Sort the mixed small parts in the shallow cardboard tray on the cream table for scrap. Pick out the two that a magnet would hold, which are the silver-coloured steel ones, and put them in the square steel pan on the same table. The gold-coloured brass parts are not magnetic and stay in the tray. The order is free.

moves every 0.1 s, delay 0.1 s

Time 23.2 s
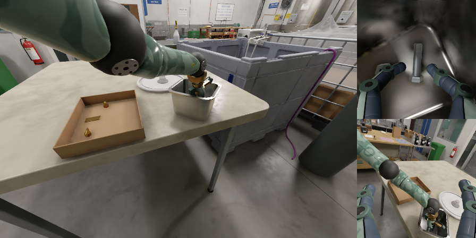C537 R549467305404509525521468592083t500451596i500549597e578505248 L521563359523594524553508415021t500516596i500484597e476505300

L498449496
L498445496500498500500
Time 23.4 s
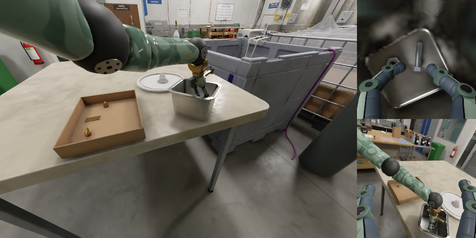C537 R549467305404509525521468592083t500451596i500549597e578505248 L521554359523594524553508415021t500516596i500484597e470505301

L497445494500496499500t500506500i500494500e487490507
L494449489502492496500t500514500i500486500
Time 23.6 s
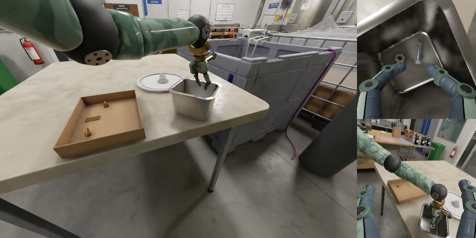C537 R549467305404509525521468592083t500451596i500549597e578505248 L520542358523594524554508416021t500516596i500484597e465502303

L492454484503488494500i500487500
L491463481503486494500
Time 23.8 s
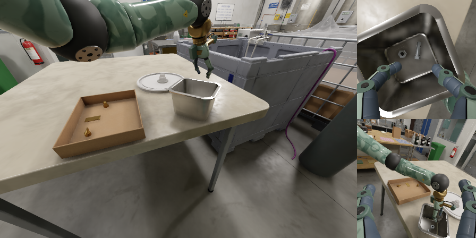C537 R549467305404509525521468592083t500451596i500549597e578505248 L519531356524593528560508421037t500524597i500477597e461501304

L491472482503486494500
L493479485503488495500
